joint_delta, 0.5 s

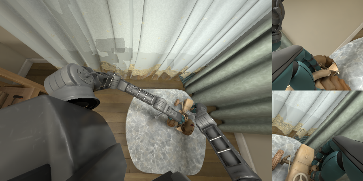R joints 88 13 -129 75 -135 26 -104, 627 -8 672, 7 0 -100, 88 48 6, 9, tips 15 34 124, 25 59 126, 6 57 125, -10 44 56. L joints 16 28 -53 101 27 -30 4, 469 -28 649, 24 -29 -93, -60 71 -38, 45, tips 15 -15 124, 21 -74 126, 4 -77 125, -13 -75 121. Torso joints 232. Base. Camera 182 52 1370, 14 33 -93, 92 -39 0

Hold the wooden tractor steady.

R498505498496512477497491t502516495i496486495m500495498r500499500 L497499502500496500502485t502479496i499513497m500506499r500503499 B500500500
